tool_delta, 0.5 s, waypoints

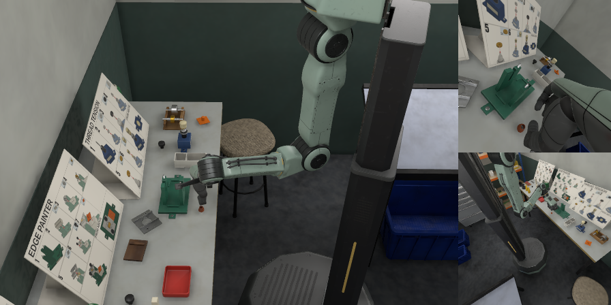R -106 1245 1198, 0 100 1, -22 -1 98, 13, tips 22 33 129, 24 80 131, 8 52 90, -13 48 79. Base. Camera 1313, 0 66 75, 100 1 0

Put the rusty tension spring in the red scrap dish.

R498496559501501499499t500500500i500500500m500500500r500500500 B500500500
